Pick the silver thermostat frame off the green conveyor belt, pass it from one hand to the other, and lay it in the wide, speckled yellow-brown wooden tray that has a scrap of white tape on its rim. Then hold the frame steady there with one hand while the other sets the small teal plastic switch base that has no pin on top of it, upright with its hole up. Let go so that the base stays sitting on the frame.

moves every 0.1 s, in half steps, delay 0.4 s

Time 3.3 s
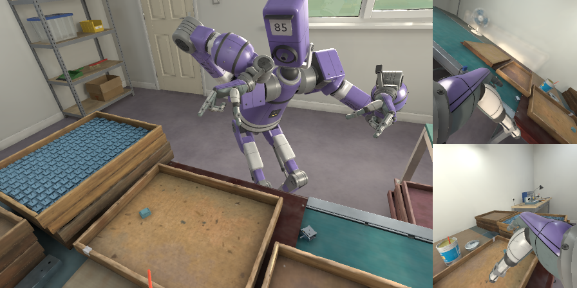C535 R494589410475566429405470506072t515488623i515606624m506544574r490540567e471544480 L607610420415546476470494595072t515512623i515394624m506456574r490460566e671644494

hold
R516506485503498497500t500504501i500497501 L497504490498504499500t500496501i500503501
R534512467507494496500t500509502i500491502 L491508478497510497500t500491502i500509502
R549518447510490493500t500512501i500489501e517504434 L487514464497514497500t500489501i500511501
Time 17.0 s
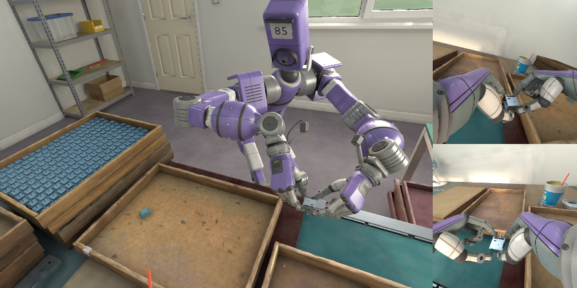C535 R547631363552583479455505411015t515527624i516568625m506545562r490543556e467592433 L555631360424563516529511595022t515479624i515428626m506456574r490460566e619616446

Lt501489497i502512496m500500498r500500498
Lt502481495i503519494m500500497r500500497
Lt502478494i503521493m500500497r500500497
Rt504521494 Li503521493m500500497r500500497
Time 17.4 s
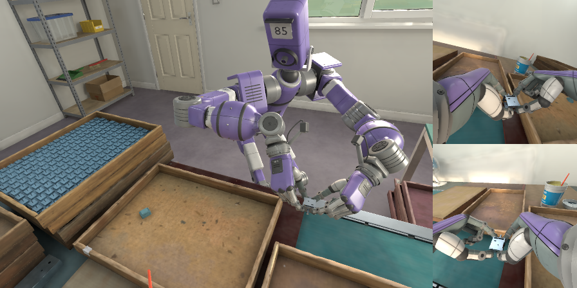C535 R547631363552583479455505411015t515527624i516568625m506545562r490543556e467592433 L555631360424563516529511595017t515476625i515432626m506457574r490460566e619616446

Lm500500497r500500497
Lm500500497r500500497
Lm500500497r500500497
hold
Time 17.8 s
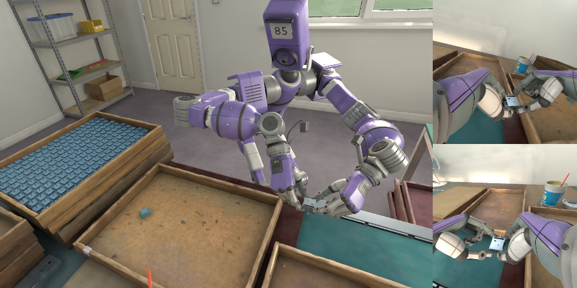C535 R547631363552583479455505411015t515527624i516568625m506545562r490543556e467592433 L555631360424563516529511595015t515475624i515433625m506456571r490460563e619616446

Rt502516496i501485496 Lm500500497r500499497
Rt501505499i500495499
Rt500499500i500501500 Lm500500497
Rt500499500 Lm500499498r500499499
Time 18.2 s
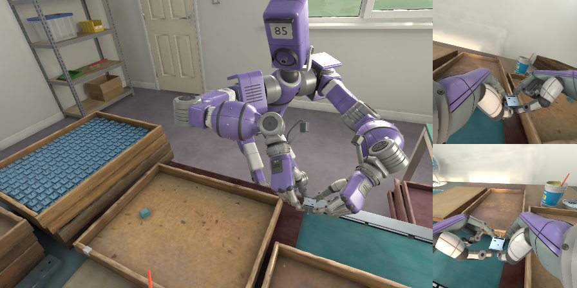C535 R547631363552583479455505411015t516526624i516568625m506545562r490543556e467593433 L555631360424563516529511595015t515475624i516433625m507456566r490459558e619616446

Rt500499500i500502500
Rt500498500i500502500
Rt500493500i500506500m500500502r500499501
Rt500489500i500510500m500499506r500499505
Rt500491500i499507500m500498507r500497506
Rm500499507r500498507
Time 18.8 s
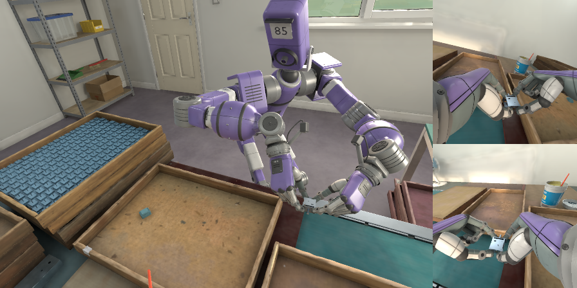C535 R547631363552583479455505411019t515524624i516571625m506545562r490543556e467593433 L555631360424563516529511595016t515475624i516433625m507455563r490458556e619616446

Rm500500505r500499505
Ri500501500m500501504
R498498501
R487482504r500500501
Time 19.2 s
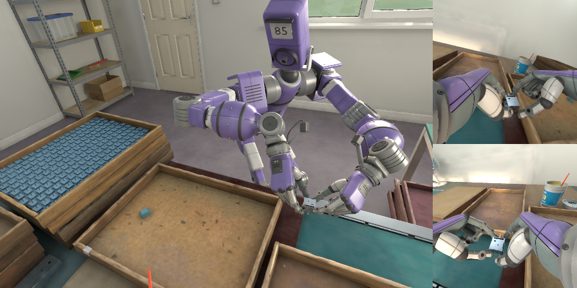C535 R547631363552583479455505411032t515514624i515579625m506543569r490541562e467592433 L555631360424563516529511595016t515475624i516433625m507455563r490458556e619616446

R470468511500504500500
R449468518502514499500
R434478518502526501500 L498500501
R427492516505532503500 L492502502
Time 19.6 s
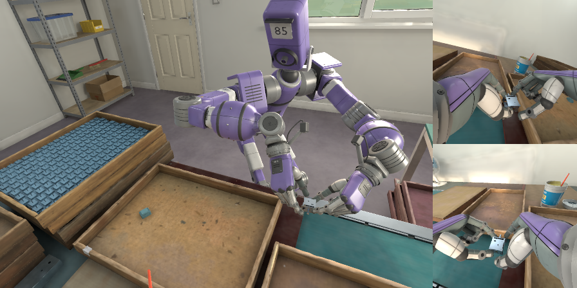C535 R546630363551583479455505411034t515513624i515580625m506544574r490540565e467592434 L555631360424563516529511595016t515475624i516433625m507455563r490458556e619616446

R431506515505536503500 L485504505
R433514514505536503500 L479504506e504498501
R433514512504538501500 L474504510e508496500
R433512512504538501500 L471506513e508498500
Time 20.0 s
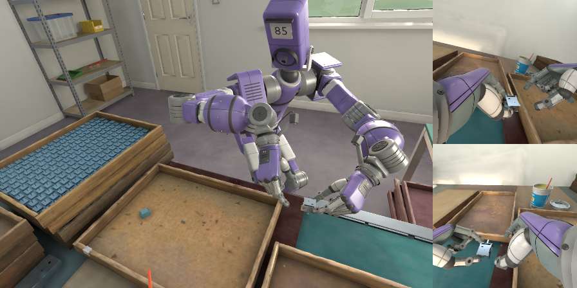C535 R534624366548584473443506418034t515513624i515580625m506544574r490540566e461592440 L555631360424563516529511595016t515475624i516433625m507455563r490458556e619617446

R433512514505536503500 L464508513e502496499
R437514513505536503500 L462508514e499494498
R435514512505538503500 L457510517500502500500e498494499
R436514511505536503500 L457510517e495492497
